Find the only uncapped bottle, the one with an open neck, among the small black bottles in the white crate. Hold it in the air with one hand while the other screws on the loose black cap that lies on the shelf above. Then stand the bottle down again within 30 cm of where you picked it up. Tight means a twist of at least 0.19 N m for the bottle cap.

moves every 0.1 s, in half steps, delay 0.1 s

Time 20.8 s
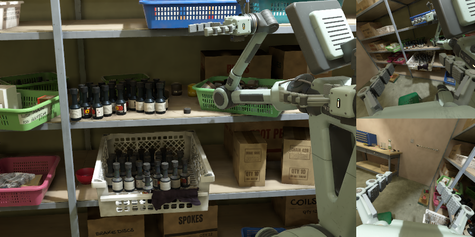C516 R518533594406507466466500594116e548599655 L572558490452507588588500548116e611637422

hold
R500494500 L500494500
R500482500e501480501 L500480500e500480500
R500466500e497466497 L500464500e501466501
R500454500e500454500 L500454500e500456500
R500452500e505450506 L500452500e497452494
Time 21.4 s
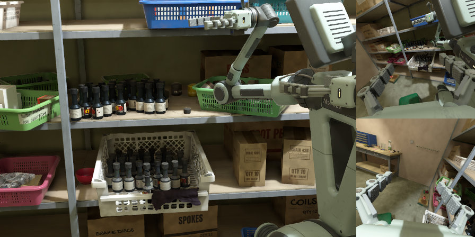C516 R518528594406507466466500594116e549594655 L572553490452507588588500548116e611633421

R500452500e504450504 L500454500e497452494
R500462500e499462499 L500462500e501464501
R500478500e491480490 L500478500e505480512
hold
L500500500
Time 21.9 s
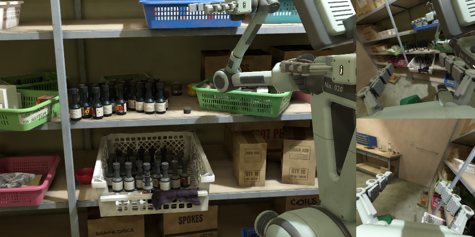C516 R518518594406507466466500594116e548583655 L572543490452507588588500548116e611622421

hold
hold
hold
R497508494499500496460e510496507
R493518490500500492460e519494515
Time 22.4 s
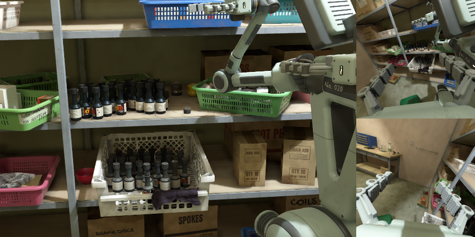C516 R518518593406507466466501594116e548584655 L572543490452507588588500548116e611622422

R488534481501500483460e526490522
R483550472500500476500e525486521
R479564465499498469500
R478570461500498465460
R478572458502500463460
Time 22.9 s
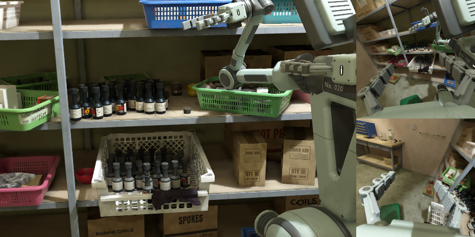C516 R513531586410528466467508594098e554580659 L572543490452507588588500548116e611622422

R482572457503502465460e524448524
R486564461501502469471e489466497
R487554465501502475500e452494471
R487552463502502476500e434508458
R486562453504504472500e434496452
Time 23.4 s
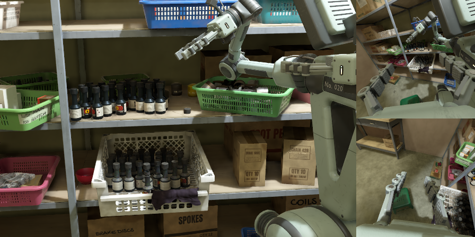C516 R508550575422554469473516595048e554571661 L572543490452507588588500548116e611622422

R485572446506506468500e441484454
R483580443510508466500e443482452
R480584445511510468500e448478452
R479588451513512469500e455478454
R476590459515514472500e461478454 Le497500500
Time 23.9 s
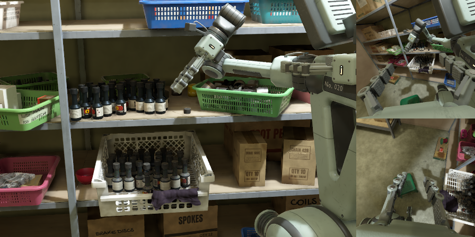C516 R503571560440577480485514598048e537568647 L572543490452507588588500548116e611622422

R473588473521514475500e468474459
R473586492524516478500e473480462
R471584510525518483500e481484474
R469580526525518485500e488488481
R468574543523520487500e495492491
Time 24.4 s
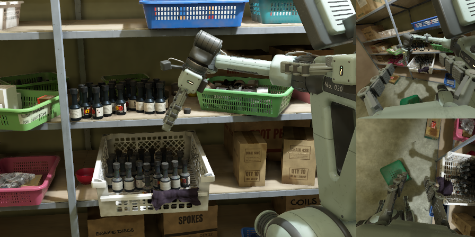C516 R496595557456590507503493600048e528562636 L572543490452507588588500548116e611622422

R465572557522522488500e500490497
R465568568520524490500e504494504
R467562576519526494500e507508510
R471558581514526495500
R471558584511528498500
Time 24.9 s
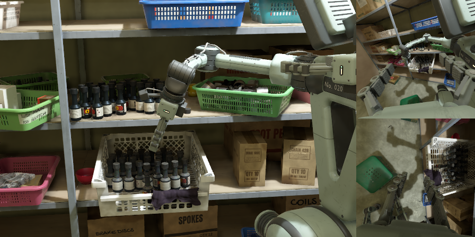C516 R486614575470589534524473593048e528561636 L572543490452507588588500548116e611622422

R472554585508528500500
R475552585504528502500
R478552585503528503500
R479552587501528507500
R482552587500528508500
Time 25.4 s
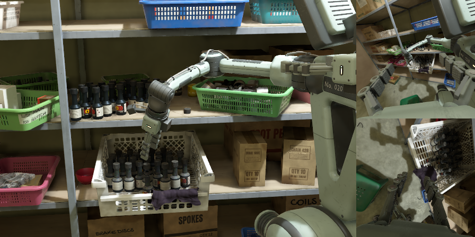C516 R478631602482587546551468580048e535568645 L572543490452507588588500548116e611622422

R486552589498528510500
R488552587495528513500e533504533
R489552589494530514500e534506531
R493552587492530515500e538512533
R496554588491528517500e541512533
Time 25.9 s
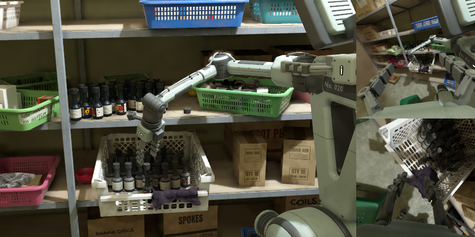C516 R475645624485587547573477565048e543570652 L572543490452507588588500548116e611622422

R499552588491528517500
R501552586489528518500
R501548578491524517500
R504540567491520514500
R505528547494514511500
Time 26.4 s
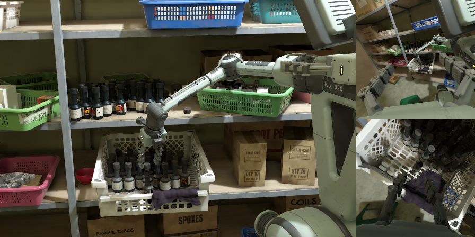C516 R475659647483589543589495545048e553573660 L572543490452507588588500548116e611622422

R502516528495510507500
R500506511
R500502503
hold
hold
R498510504500500500497 L493508507499500496460
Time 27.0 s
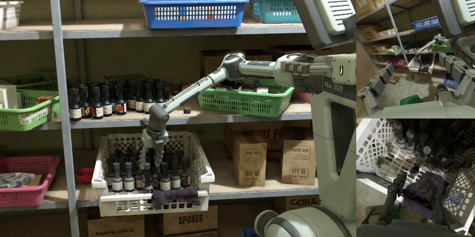C516 R476662653482589541592500539048e556573662 L572543490452507588588500548116e611622422

R497522511 L485516516498502491460
R492540521 L473530530494504484460
R489554526 L461544541491504478500
R488554525 L453558549491502473500
R491546522 L450568554490500468463
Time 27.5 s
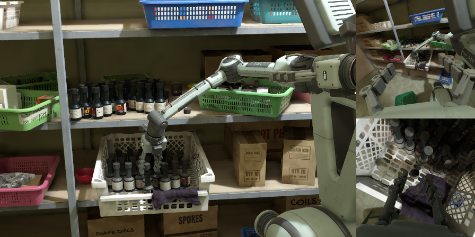C516 R474671657483590541592500539045e554575660 L566549496456516588589492545109e610620420

R492540518 L449570557490498466500e473482497
R494534517501500501471 L449570557490494466500e463486504
R494528511 L449572557490492468500
R495520510 L452574557491490470500
R500512506 L452574557493486474500
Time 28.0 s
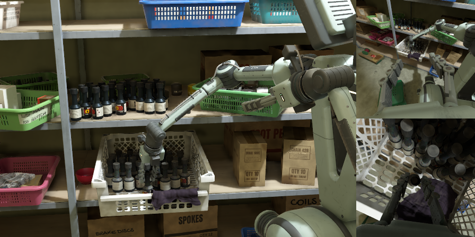C516 R472681662482589542592500539029e550579657 L552569513463537585582469549072e602616420

R501506501 L452574557492484477500
L452574557492484480500
R501506501499500499496 L452574557494484484500
L451574556495482488500e474532551
R501504501 L452574557496482493500
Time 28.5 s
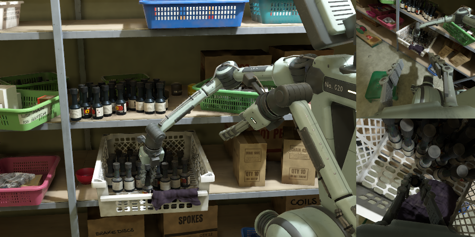C516 R471682663482589541592500539020e550580657 L539590529461550577566457561072e592619429

R502496496 L452574557497484500500
R503482492 L451574556498484504500
R504460483 L450572554501486510500
R505444473 L450572554501490516500
R506432468 L450574554502494523500
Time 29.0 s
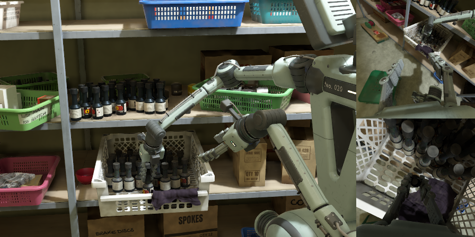C516 R472678661482589541592500540020e552578658 L525610544450551570557459571072e591630444

R506424462 L451574556503498527500
R508416455 L454574556503504530500
R511414449e507476507 L457574556501508531500
R514422438500504500500 L457576556500512533500
R516434426500510500500 L459576559499514531500e484498518
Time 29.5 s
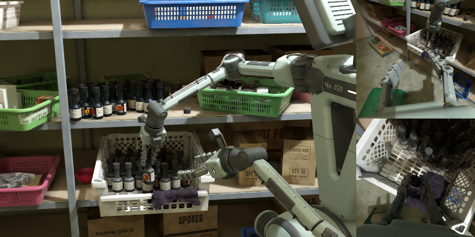C516 R474656649482589541592500540020e556572662 L512631560440536571566473570072e598639454

R521454413501516499500 L461578558497516530500
R524472405500520497500 L462574556496516525500
R526488401499522499500 L465570551493514520500
R527500399500526500500 L471562543492512515500
R528508398501526499500 L479544527494508511500
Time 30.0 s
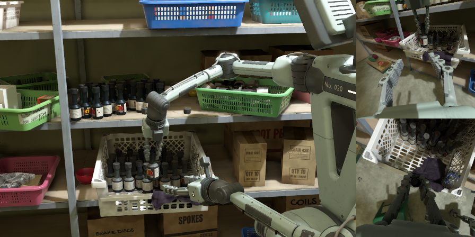C516 R480645625488589543597500525020e548572656 L501651576444524579580494559072e587635460

R528510401500526497500e443514444 L487526515497506506500
R524508410499524499500e450512445 L493512507
R520508424499520501500e461510454 L496504501497500500500
R515508445499514501500
R510502466500508500500
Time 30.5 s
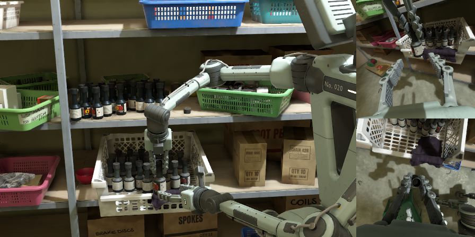C516 R487647600499589545600500502020e534576642 L498659580446523581583500555072e580631462

R505500485499504499500
hold
hold
L497502508
R500500500 L488504519
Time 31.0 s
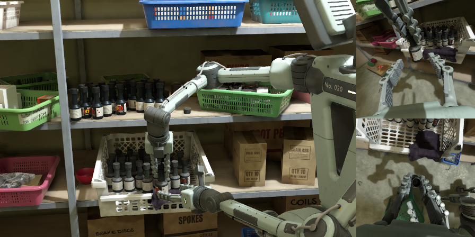C516 R489648595501589545600500498020e531577639 L498658580446524581583500555072e580631462

L477506534
L471508543
L471508543
L476510539
L479506533
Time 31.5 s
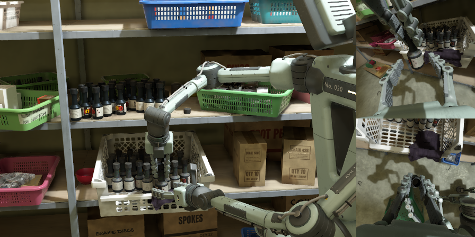C516 R489648595501589545600500498020e531577639 L492660590446524581583500555072e574628473

L480506529
L483506523
L489506518
L494504508
hold
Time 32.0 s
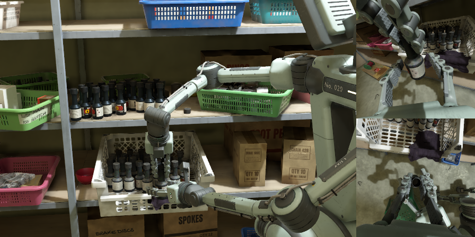C516 R489648595501589545600500498020e531577639 L487662597446524581583500555072e568624482

hold
L501498501500500500463
hold
L500500500
hold
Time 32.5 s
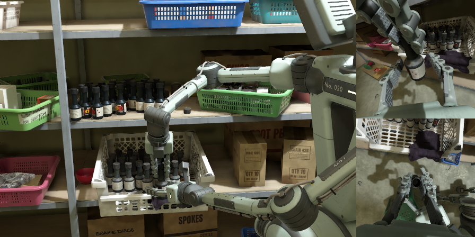C516 R489648595501589545600500498020e531577639 L487662598446524581583500555072e568624482

hold
hold
hold
hold
hold
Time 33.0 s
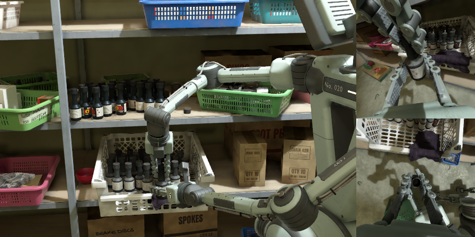C516 R489648595501589545600500498020e531577639 L487662597446524581583500555038e568623482

hold
R500500500500500500529 L501500501500500500496
hold
hold
hold
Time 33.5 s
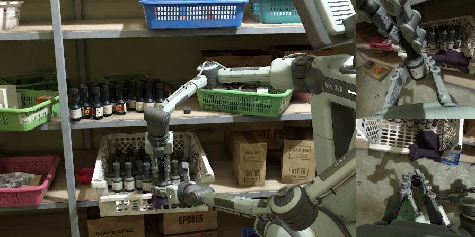C516 R489648595501589545600499498021e531577639 L487662598446524581583500555038e568623482

hold
hold
hold
hold
R498496504
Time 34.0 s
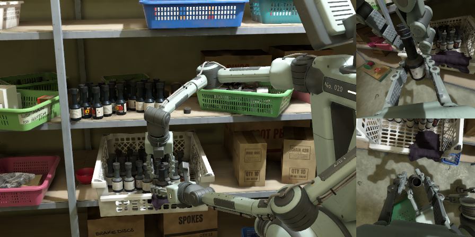C516 R489648595501589545600500498049e531577639 L487662598446524581583500555037e568624482

R500488511
R500470524
R501452537
R506442554500498500500
R514440571500496500500
